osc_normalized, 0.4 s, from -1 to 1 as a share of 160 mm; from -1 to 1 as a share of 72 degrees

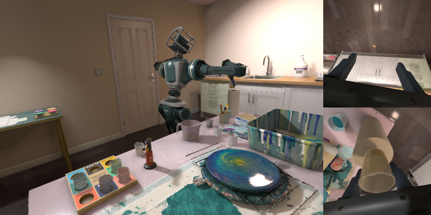R 406 -332 288, 23 -25 -94, 75 66 1, 55. L 408 246 389, 49 -13 -86, 26 97 0, 87. Base. Camera -1060 -1197 539, 56 78 -26, 80 -60 -7

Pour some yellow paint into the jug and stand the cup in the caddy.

[0.000, 0.000, 0.000, 0.000, 0.000, 0.000, 0.12, 0.000, 0.000, 0.000, 0.000, 0.000, 0.000, -0.58, -0.044, 0.000, -0.022]
